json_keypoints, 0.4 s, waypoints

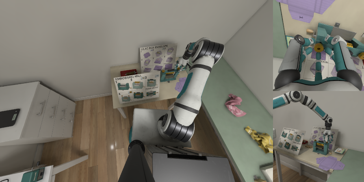R 681 -226 152, -1 0 -100, 44 90 0, 40, tips 0 -28 147, 26 -8 146, 17 23 146, -16 22 146, -27 -9 147. Base. Camera 6 189 921, 44 3 -90, 6 -100 0
{"arm": {"points": [682.0, -226.4, 272.4, 668.3, -253.0, 152.4, 694.4, -199.1, 152.4], "thumb": [0.0, -27.7, 146.5], "index": [26.1, -8.3, 146.5], "middle": [16.6, 22.9, 146.1], "ring": [-16.5, 22.5, 146.1], "little": [-26.7, -8.8, 146.7]}, "base": [0.0, 0.0, 0.000]}

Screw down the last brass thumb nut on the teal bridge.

{"arm": {"points": [681.4, -225.7, 272.4, 692.8, -253.1, 152.4, 669.7, -198.1, 152.4], "index": [26.5, -8.4, 146.6], "middle": [16.5, 22.3, 146.0], "ring": [-16.5, 22.6, 146.1], "little": [-26.7, -8.4, 145.9]}, "base": [-0.1, -0.2, 0.000]}
